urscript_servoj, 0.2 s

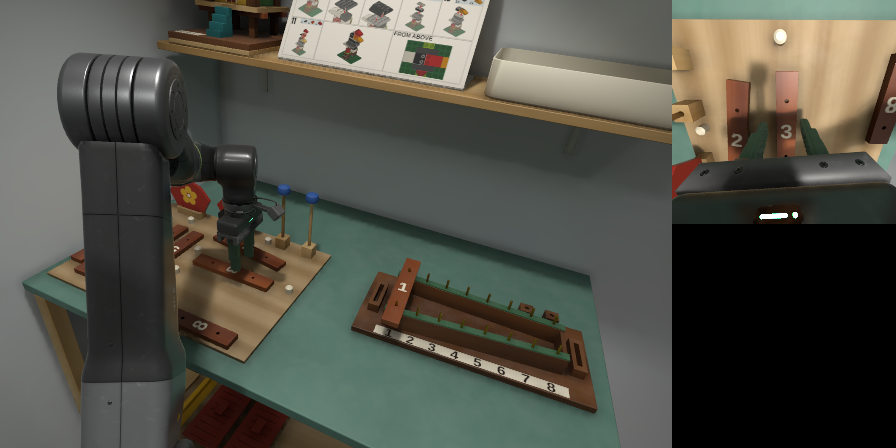R joints -28 32 81 0 66 113, 529 185 60, 0 0 -100, -100 -9 0, 46. Torso joints 264. Base. Camera -81 -255 606, 80 30 -51, 40 -91 9
servoj([-0.4921, 0.5633, 1.4217, 0.0044, 1.1550, 1.9760])
rq_move(148)
set_torso([0.264])
set_base([0.000, 0.000, 0.0000])

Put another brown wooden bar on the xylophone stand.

servoj([-0.5305, 0.5807, 1.4160, 0.0120, 1.1395, 2.0898])
